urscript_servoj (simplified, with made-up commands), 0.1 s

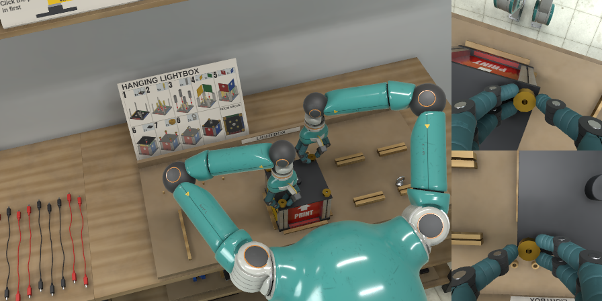R joints 154 53 -109 102 -56 74 153, 469 -59 164, 1 -1 -100, -10 100 -1, 18, tips 0 -18 146, 12 18 146, -12 17 146. L joints 118 56 -52 132 -67 103 -149, 326 85 163, 0 0 -100, -25 97 0, 18, tips 0 18 146, 12 -17 147, -12 -18 147. Torso joints 361. Base. Camera -558 350 1549, 63 -8 -77, -22 -97 -8
right: servoj([2.6953, 0.9290, -1.9000, 1.7875, -0.9700, 1.2958, 2.6650])
right: rq_move(218)
right: set_thumb([0.000, -0.018, 0.146])
right: set_index([0.012, 0.018, 0.146])
right: set_middle([-0.012, 0.017, 0.146])
left: servoj([2.0536, 0.9725, -0.9024, 2.3000, -1.1702, 1.8012, -2.5979])
left: rq_move(218)
left: set_thumb([0.000, 0.018, 0.146])
left: set_index([0.012, -0.017, 0.147])
left: set_middle([-0.012, -0.018, 0.147])
set_torso([0.361])
set_base([0.000, 0.000, 0.0000])

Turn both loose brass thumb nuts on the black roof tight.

right: servoj([2.6476, 0.9399, -1.8313, 1.7786, -1.0008, 1.3420, 2.2567])
right: rq_move(204)
right: set_thumb([0.000, -0.022, 0.146])
right: set_index([0.012, 0.022, 0.146])
right: set_middle([-0.012, 0.022, 0.146])
left: servoj([2.1113, 1.0019, -0.9650, 2.3008, -1.1504, 1.7506, -2.1892])
left: rq_move(205)
left: set_thumb([0.000, 0.022, 0.145])
left: set_index([0.012, -0.021, 0.146])
left: set_middle([-0.012, -0.022, 0.146])
set_base([0.000, 0.000, -0.0001])
